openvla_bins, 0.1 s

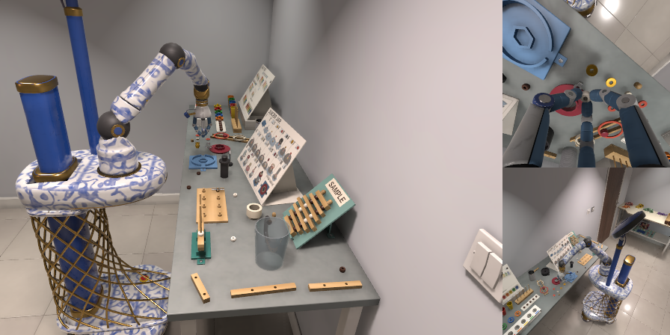R -245 -172 1663, -4 89 45, -22 -45 86, 12, tips 0 -15 146, 11 8 145, -10 7 145. Base. Camera 701, 5 -89 -45

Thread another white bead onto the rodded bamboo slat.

131 135 107 128 130 130 0 128 128 128 128 128 128 128 128 128 128 128 128
